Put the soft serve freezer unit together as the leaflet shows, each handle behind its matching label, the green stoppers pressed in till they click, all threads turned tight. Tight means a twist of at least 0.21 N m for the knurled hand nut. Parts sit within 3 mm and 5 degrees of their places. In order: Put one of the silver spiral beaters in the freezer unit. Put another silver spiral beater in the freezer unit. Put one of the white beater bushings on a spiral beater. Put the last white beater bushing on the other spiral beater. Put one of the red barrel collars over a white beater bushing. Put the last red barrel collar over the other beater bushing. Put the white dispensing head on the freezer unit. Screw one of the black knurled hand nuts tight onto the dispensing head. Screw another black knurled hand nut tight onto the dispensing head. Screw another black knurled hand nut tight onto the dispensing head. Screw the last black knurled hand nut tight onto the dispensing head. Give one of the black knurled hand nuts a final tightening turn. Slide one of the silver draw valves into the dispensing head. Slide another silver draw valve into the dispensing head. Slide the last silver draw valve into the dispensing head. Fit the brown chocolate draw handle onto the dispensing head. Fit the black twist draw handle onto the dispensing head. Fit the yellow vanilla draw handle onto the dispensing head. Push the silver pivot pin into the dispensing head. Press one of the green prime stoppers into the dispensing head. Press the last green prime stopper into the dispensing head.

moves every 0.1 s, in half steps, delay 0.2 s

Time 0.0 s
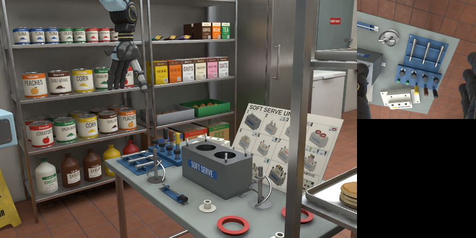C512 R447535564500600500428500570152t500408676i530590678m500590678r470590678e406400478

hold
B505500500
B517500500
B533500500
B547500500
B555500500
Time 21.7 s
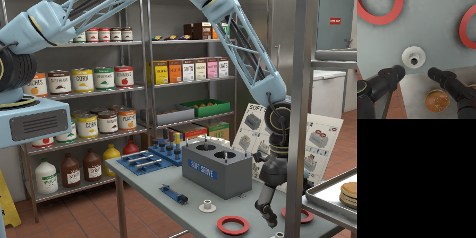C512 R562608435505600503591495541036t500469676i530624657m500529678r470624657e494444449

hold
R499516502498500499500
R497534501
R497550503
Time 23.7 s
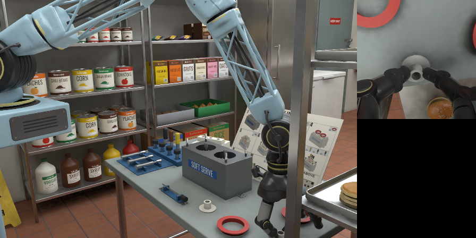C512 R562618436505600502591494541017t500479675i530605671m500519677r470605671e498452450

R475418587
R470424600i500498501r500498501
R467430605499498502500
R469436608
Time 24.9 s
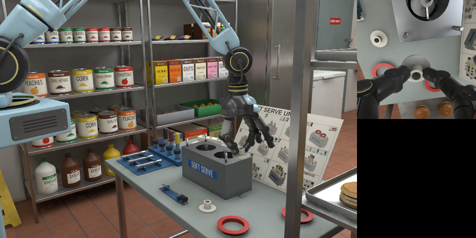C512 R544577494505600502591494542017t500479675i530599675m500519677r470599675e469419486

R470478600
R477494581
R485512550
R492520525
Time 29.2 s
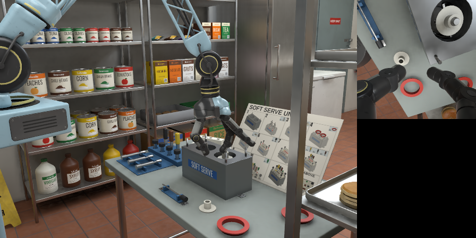C512 R523582494506600501598494517034t500470676i530619662m500528678r470619662e459413493

R483604467499526502500
R492590482500520500500i500504496r500504496
R498564495501512498500i500503497r500503497
R498540499501506498500i500503497r500503497
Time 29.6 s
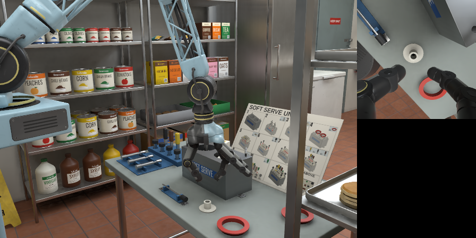C512 R518601483505600500600495495035t500470676i530622659m500528678r470622659e471422488

R500518500i500504496r500504496
hold
R500500500500500500500
hold
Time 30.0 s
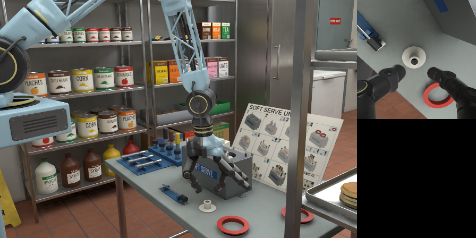C512 R517608483506600500599494490035t500470676i530622659m500529678r470622659e478429486

R499502502500502500500i500503497
R499516502500506500500
R499532502500514500500
R499546502500518500500i500503497
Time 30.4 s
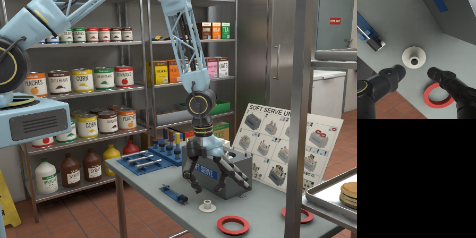C512 R517609483506600500599494489035t500470676i530622660m500529678r470622659e478429486

R499550502500520500500t500502500m500498500r500503497
R499540502500518500500t500506500m500494500
R499528502500512500500t500509500m500491500
R500512500500506500500t500505500m500495500r500503497
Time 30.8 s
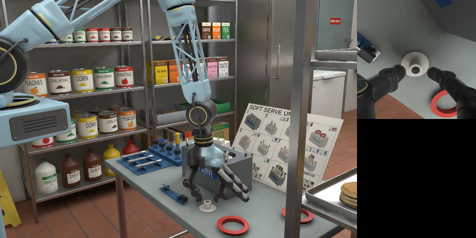C512 R517618483505600499597495477034t500471676i530621661m500528678r470622660e482436488

R500504500t500505500m500494500
Rt500502499m500497499
Rt500509497i500502498m500487495r500502499
R500500500t500515494i500498502m500477490r500498502
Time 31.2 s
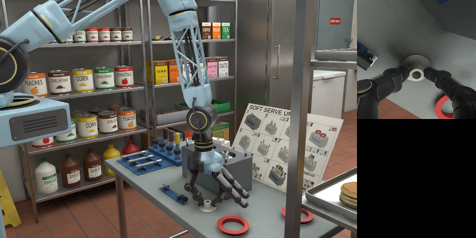C512 R517620483505600498596495473020t500477676i530621661m500521678r470621661e484439489

Rt500519492i500494504m500472487r500494505
Ri500493505r500492506
Ri500493505r500492506
R500496500i500492505r500493505
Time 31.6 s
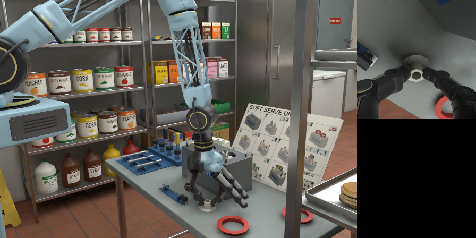C512 R517620483505600498596495473016t500479675i530615665m500518677r470618663e484439488

R500478500500498500500i500492505r500492505
R500452500500496500500i500492505
R499420502500490500500i500492505r500495503e446438518
R499394508500484500500i500493504r500495503
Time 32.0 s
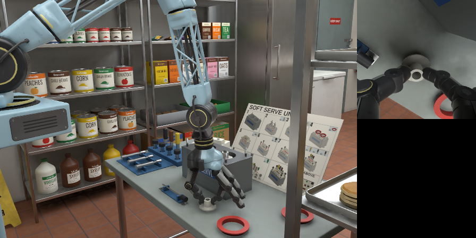C512 R517618484505600499596495474016t500479675i530606671m500518677r470608670e483438489

R502378518500478500500
R500376528500474500500
R502382544497470501500
R503392563497466501500i500499500r500498501
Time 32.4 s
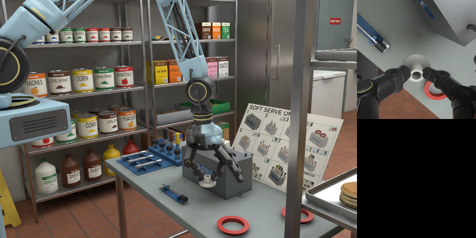C512 R518596486506600500599494486016t500479675i530599675m500518677r470602673e470423491

R506412590497464501500
R505436607499464502500i500498500
R507468621499466502500i500497501r500498501
R508488628499470502500
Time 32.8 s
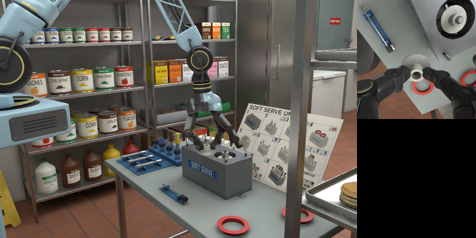C512 R518575500506600500599494510016t500479675i530597675m500518677r470601674e452410496

R507500630500474500500
R507500625500476500500
R505502607500480500500
R504500588502484501500
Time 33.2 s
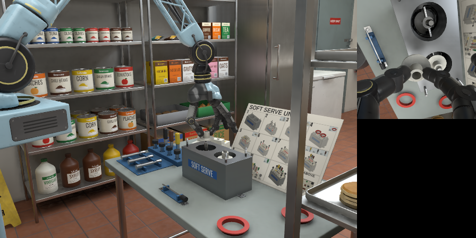C512 R520573526505600501595495530016t500479675i530595676m500518677r470599675e448411506

R502502561503488499500
R502500539503492499500
R502500518501496498500
R502500505
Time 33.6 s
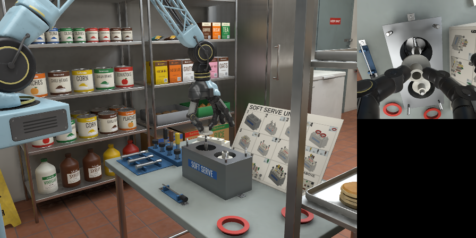C512 R521573543505600502591495540016t500479675i530595676m500518677r470599675e447416514

hold
hold
R500518500
R498538499e515520517
R498546499e519526518
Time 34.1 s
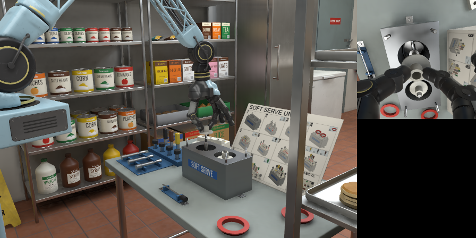C512 R521573544505600502591494541016t500479675i530595676m500518677r470599675e447416515

R500540500e516522513
R501530498
R500522500
R500520500
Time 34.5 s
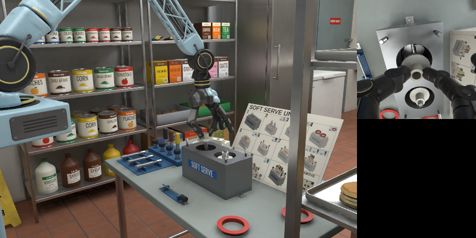C512 R521581544505600502591495541016t500479675i530595676m500518677r470599675e450421518

R500522500
R500526500
R499530502
R497528501
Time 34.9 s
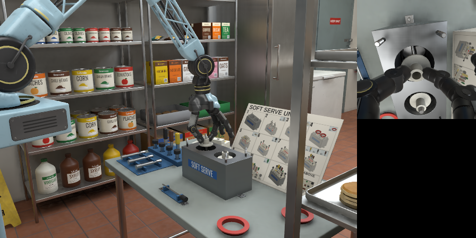C512 R521586544505600502591495541016t500479675i530595676m500518677r470599675e452424519

R500522500
R501510498
hold
R500500500
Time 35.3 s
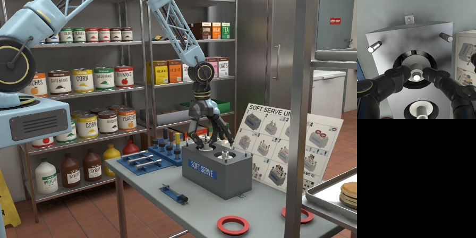C512 R521591544505600502591495541016t500479675i530595676m500518677r470599675e455427520

hold
Rt500513495m500479491
Rt500505499m500493498
Rt500499500m500500501
Rm500501500
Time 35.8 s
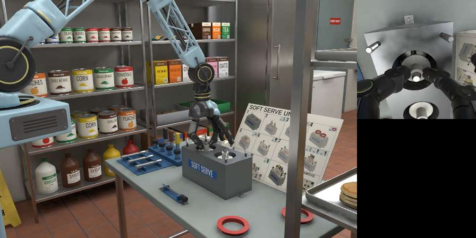C512 R521592544505600502591494541016t500479675i530595676m500519677r470599675e455427520

Rt500499499
Rm500500499
Rt500498500m500502500
Rt500497500m500502499
hold
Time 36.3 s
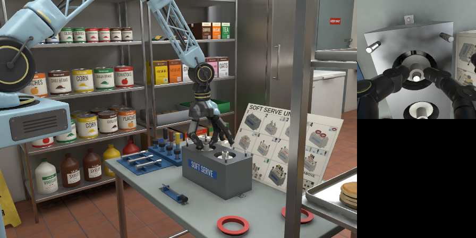C512 R521592544505600502591494541020t500477675i530595676m500521678r470599675e455427520

Rt500499500i500510495m500502500r500508495
R500496500t500499501i500517491r500515491
R500482500i500517490r500519487
R500464500i500516489r500514490
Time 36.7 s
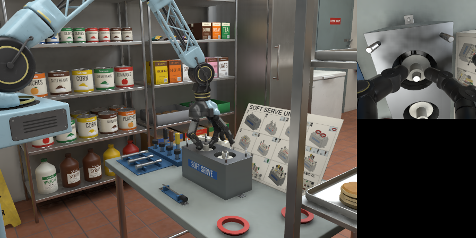C512 R521592544505600502591494541025t500475675i530600674m500523677r470603673e455427520

R500448500t500499500i500514490r500511491
R498442499i500511492r500507494
R498452499
R500468500i500502498r500502498
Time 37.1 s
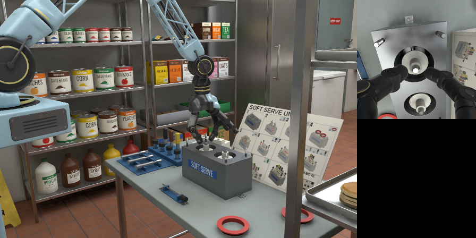C512 R521584544506600502591494541027t500474676i530621660m500524678r470621660e452423519

R500484500r500501499
Ri500503498
hold
Ri500502498
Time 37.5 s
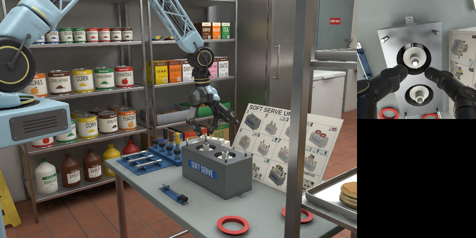C512 R521578544505600502591494541027t500473676i530622659m500524678r470624657e449419517

Rm500501501
Rt500491504i500496504m500510504r500496504
Rt500469507i500485512m500531506r500485511
Rt500448504i500473518m500546503r500475517
Rt500444497i500473516m500552497r500472516
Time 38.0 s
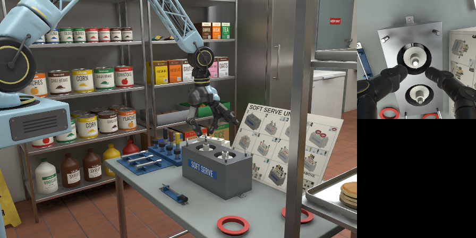C512 R521578544505600502591494541031t500472677i530624657m500526679r470624658e449419517

Rt500462494i500480510m500538494r500480510
Rt500479494m500521495
Rt500489496
Rt500494497m500503499
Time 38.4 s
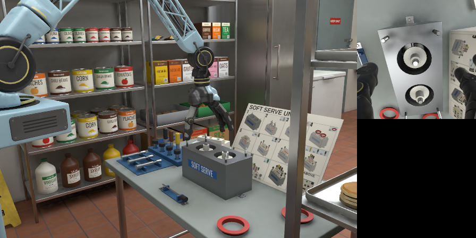C512 R521578544505600502591494541142t500416680i530595676m500582681r470595676e449419517

R501498496t500500499i500497501m500499500r500497501
R504484484500498500500t500505499i500494500m500495499r500494500
R506472464499494502500t500508500i500491500m500492500r500491500
R512476425499492502500t500510500i500490500m500490500r500490500
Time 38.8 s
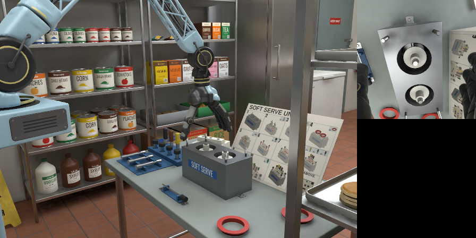C512 R521578544505600502591494541152t500408676i530591678m500589678r470590678e449419517

R517494391499494502500t500510500i500490500m500490500r500490500
R521516369499494502500t500509500i500490500m500490500r500490500
R523526365499494502500t500507500i500490500m500490500r500489500
R521534364499496502500t500506500i500490500m500490500r500489500
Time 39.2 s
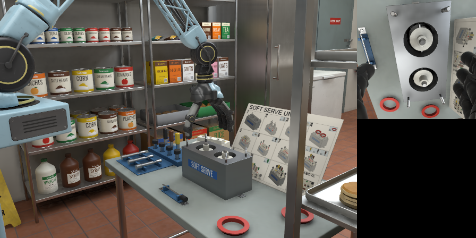C512 R523574530504600502589495545135t500419677i530578679m500577678r470578678e451415508

R519536368499496502500t500506499i500496500m500496500r500495500
R519540368499496502500t500507499i500496500m500496500r500496500
R519540368499496502500t500504500i500501500m500500499r500499500
R521546369500496500500t500501501i500496500m500496500r500496500e555524425
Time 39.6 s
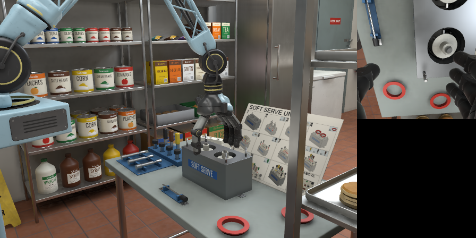C512 R527581503503600501587496549116t500427677i530567678m500566678r470566678e461415493

R520550371500494500500t500499500i500499500m500499500r500499500
R520560377499494502500t500502499i500497500m500499500
R519568385499494502500t500503500i500499500m500498500r500499500
R514574409497494501500t500511500i500495500m500494500r500494500
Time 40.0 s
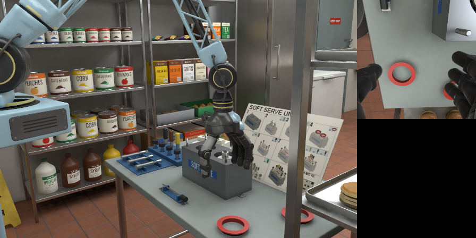C512 R531590476502600502585497552111t500430677i530565678m500564678r470563678e473420477

R510570435498494499500t500503500i500499500m500500501r500501500
R504556467m500502500r500502500
R501540486500498500500m500503500
R499522497
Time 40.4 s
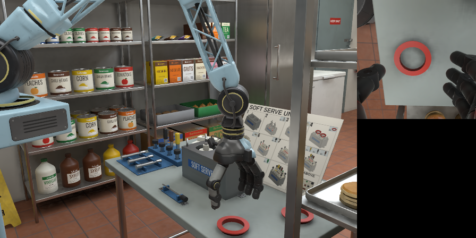C512 R534605456501600501583499556101t500437676i530562678m500561678r470560678e484430463

hold
R500500500
hold
R500502500
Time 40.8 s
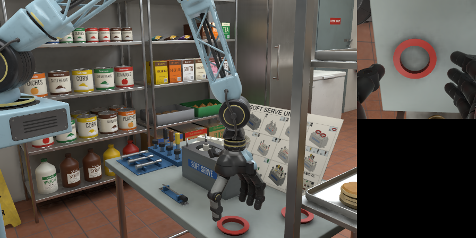C512 R534610455500600501582499557105t500435676i530563678m500563678r470563678e488435461

R500516500
R497534501
R497548501
R497550501t500503500i500499500m500499500r500498500
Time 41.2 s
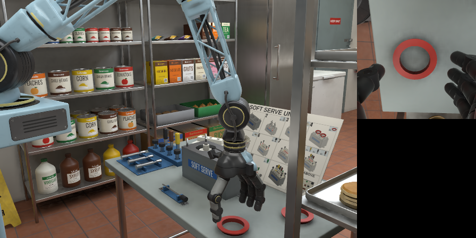C512 R534612454501600501582499557105t500435676i530563678m500563678r470563678e488436461

R497542501t500507500i500496500m500495500r500495500
R499530502499498497500t500510500i500492500m500492500r500492500
R499514502t500510500i500490500m500490500r500490500
Ri500489500m500489500r500489500
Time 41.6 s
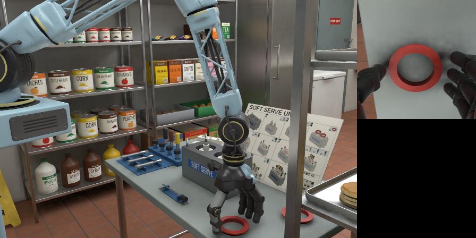C512 R534622455500600501582499557099t500439676i530560678m500561678r470560678e493443460

Rt500496500i500496500m500500499r500496500
R500502500t500498500i500502500m500498500r500501500
Rt500504500i500502500m500496500r500501500
Rt500512500i500494500m500491500r500494500
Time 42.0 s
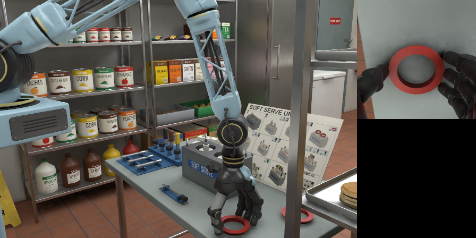C512 R534623455501600500582499557091t500442676i530551678m500556678r470551678e493444461

hold
Rt500512499i500492499m500490499r500494499
Rt500512499m500488500r500495500
Rt500513499
